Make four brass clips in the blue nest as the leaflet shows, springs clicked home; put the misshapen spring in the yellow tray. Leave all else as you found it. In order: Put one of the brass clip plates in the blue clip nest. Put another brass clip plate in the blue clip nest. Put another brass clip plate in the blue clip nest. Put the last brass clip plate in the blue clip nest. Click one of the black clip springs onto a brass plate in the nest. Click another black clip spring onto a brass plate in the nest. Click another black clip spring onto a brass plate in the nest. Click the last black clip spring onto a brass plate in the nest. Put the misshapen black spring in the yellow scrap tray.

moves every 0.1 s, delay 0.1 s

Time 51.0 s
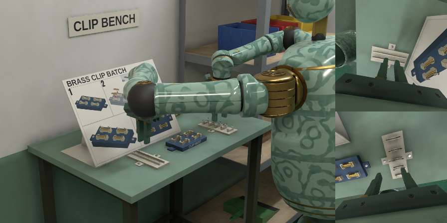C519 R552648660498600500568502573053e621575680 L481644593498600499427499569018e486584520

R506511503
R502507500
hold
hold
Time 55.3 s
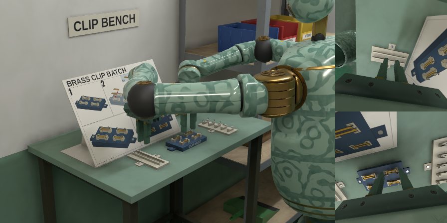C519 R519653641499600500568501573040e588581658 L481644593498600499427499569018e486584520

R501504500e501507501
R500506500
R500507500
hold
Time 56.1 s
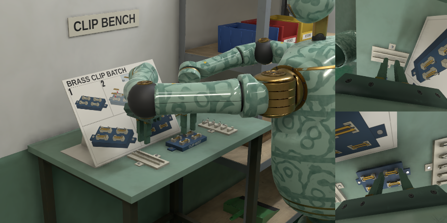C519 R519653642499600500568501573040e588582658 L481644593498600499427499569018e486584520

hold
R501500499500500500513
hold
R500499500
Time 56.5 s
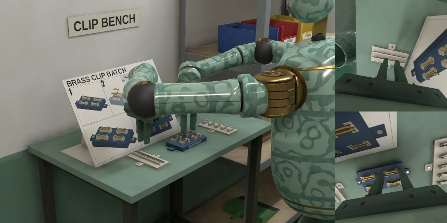C519 R519653641499600500568501573053e588582658 L481644593498600499427499569018e486584520

R500499500
R500498499
R500494499
R502488501
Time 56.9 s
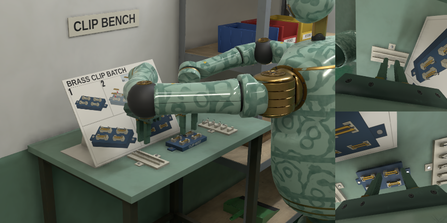C519 R519653641499600500568501573053e588581658 L481644593498600499427499569018e486584520

R507485509
R514486517
R521490527
R526495533
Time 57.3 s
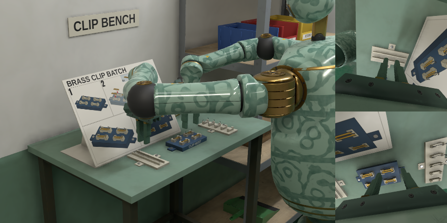C519 R523647647499600500568501573053e594577664 L481644593498600499427499569018e486584520

R528498535
R528499535
R527500533
R525502530
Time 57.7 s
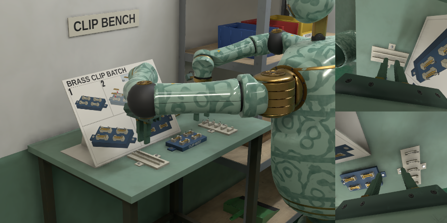C519 R535646662498600500568501573053e607575674 L481644593498600499427499569018e486584520

R520505525
R515507518
R509509510
R503509503
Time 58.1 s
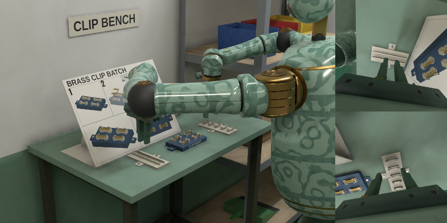C519 R543649672499600500568501573053e614577677 L481644593498600499427499569018e486584520

R501506500
hold
hold
hold
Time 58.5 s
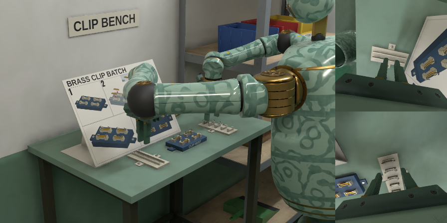C519 R543651672499600500568501573053e613577677 L481644593498600499427499569018e486584520

R499505500
R499510499
R500510499
R501506500
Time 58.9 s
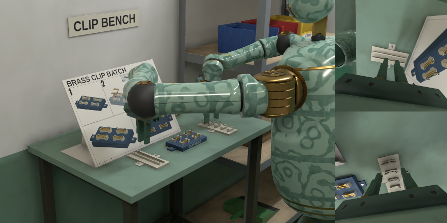C519 R543655672499600500568501573053e613579677 L481644593498600499427499569018e486584520

R501502500
hold
hold
R500500500499500500486
hold
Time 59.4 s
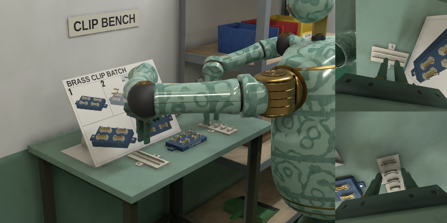C519 R543655672499600500568501573044e613580677 L481644593498600499427499569018e486584520

hold
hold
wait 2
R500492499501500500490
R500485498
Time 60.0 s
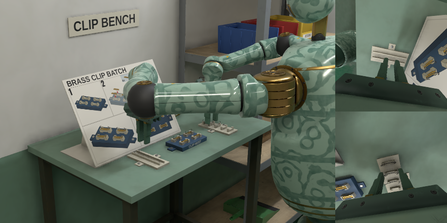C519 R543654672499600500568501573040e613579677 L481644593498600499427499569018e486584520

R496479491
R490478481
R482483469
R476492459
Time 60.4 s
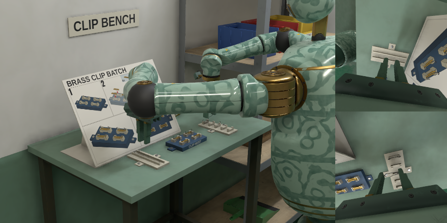C519 R538646664499600500568501573040e608575675 L481644593498600499427499569018e486584520

R473497454
R474499453
R474499453
R474499454
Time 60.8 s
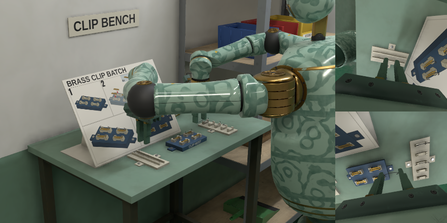C519 R526645644500600500568500573040e594575664 L481644593498600499427499569018e486584520

R476500457
R477501459e476507472
R481503465e480510475
R486505474500500501500
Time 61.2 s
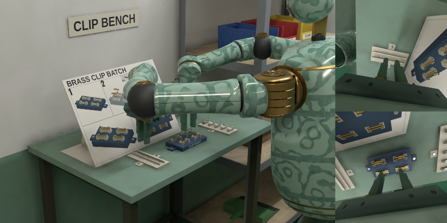C519 R516646627500600500568500573040e583578652 L481644593498600499427499569018e486584520

R492508485
R497510494
R500507499
R500502500
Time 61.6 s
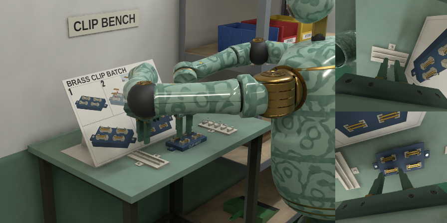C519 R514650623499600500568501573040e581581649 L481644593498600499427499569018e486584520

hold
hold
R501504500
R502508500
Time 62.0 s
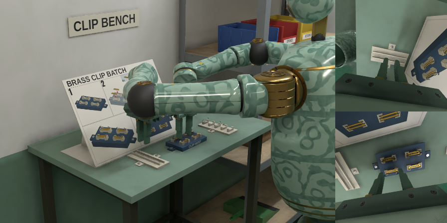C519 R514651623499600500568501573040e581581649 L481644593498600499427499569018e486584520

R502507500
R501505500
R501504500
R500504499
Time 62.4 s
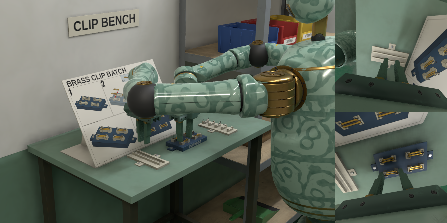C519 R514653623499600500568501573040e581583649 L481644593498600499427499569018e486584520

R500505500
R501506500500499500500
hold
hold
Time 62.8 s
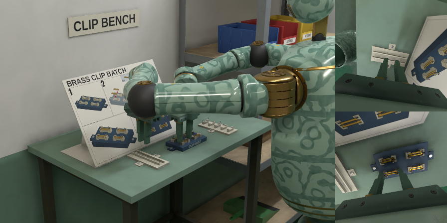C519 R514654623499600500568501574040e581583649 L481644593498600499427499569018e486584520

R501502500500500500500
R501500500
hold
hold
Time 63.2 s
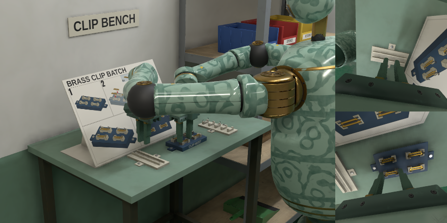C519 R514654623498600499568501574040e581583649 L481644593498600499427499569018e486584520

R500500500500500500513
hold
hold
hold
R501498499
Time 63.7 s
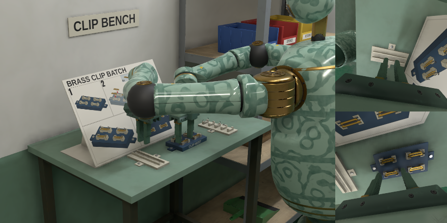C519 R514654623499600499568501574053e581583649 L481644593498600499427499569018e486584520

R501492500
R501486502
R506485513
R512486526
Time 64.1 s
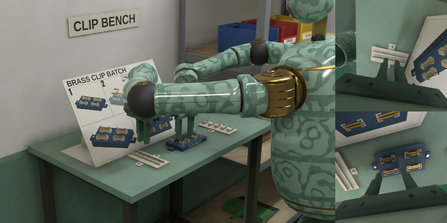C519 R515649625498600500568501574053e582580651 L481644593498600499427499569018e486584520

R517490538
R519495545
R521499548
R521500549
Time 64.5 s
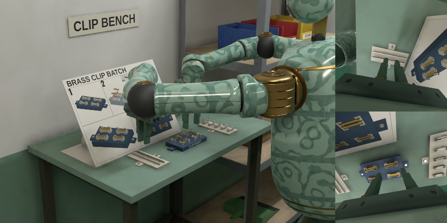C519 R523647644498600499568502574053e593577663 L481644593498600499427499569018e486584520

R521500549
R521499548
R520500546
R518501542
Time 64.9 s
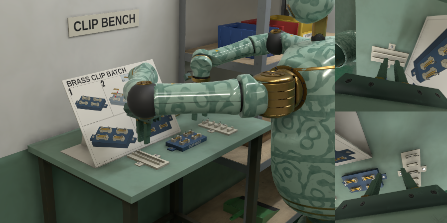C519 R532647665498600499568502574053e604576672 L481644593498600499427499569018e486584520

R515503535
R512506527
R508510515
R503511506
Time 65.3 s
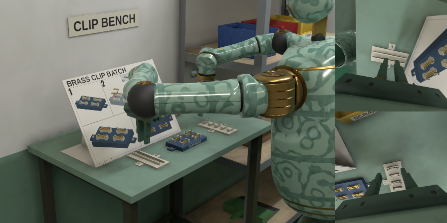C519 R538650677498600499568502574053e609577675 L481644593498600499427499569018e486584520

R501506501
hold
hold
R500500499
hold
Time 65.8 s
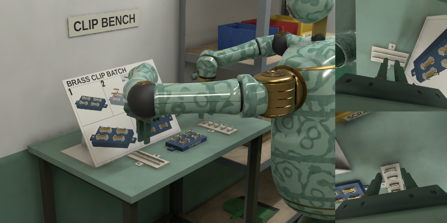C519 R538651678498600500568501574053e609578675 L481644593498600499427499569018e486584520

hold
R500505499
R499510499500500499500
R499509499
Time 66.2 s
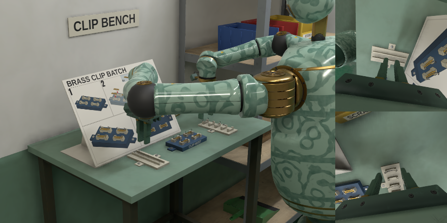C519 R538653677498600500568501574053e608580674 L481644593498600499427499569018e486584520

R500505499
hold
hold
R500500500
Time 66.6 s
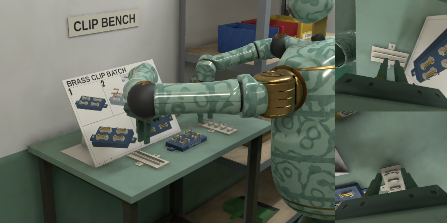C519 R537655677499600500568501574053e607581674 L481644593498600499427499569018e486584520

hold
R501500499500500500486
hold
hold
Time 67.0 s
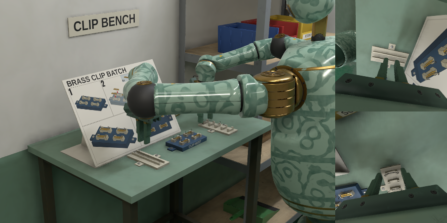C519 R537656677499600500568501574040e607581674 L481644593498600499427499569018e486584520

R500499500
hold
hold
R500493500500500500490
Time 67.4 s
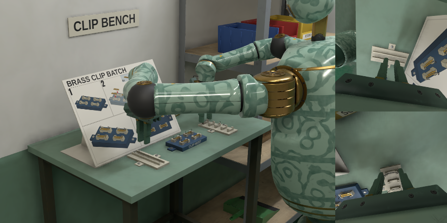C519 R537656677499600500568501574040e607581674 L481644593498600499427499569018e486584520

R500486498
R498480491
R495477481
R492483467
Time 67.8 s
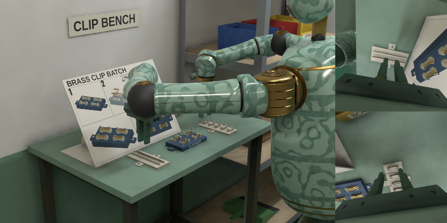C519 R536648673499600500568501574040e607576674 L481644593498600499427499569018e486584520

R489491455500500500500e487498492
R488497452
R487499452
R488500453
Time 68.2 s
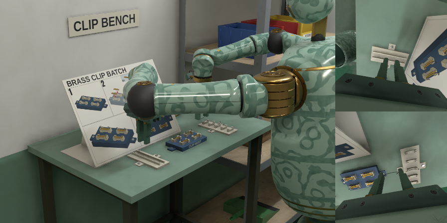C519 R531646653499600500568500574040e600575669 L481644593498600499427499569018e486584520

R489501456
R491503463
R493506472
R497509484
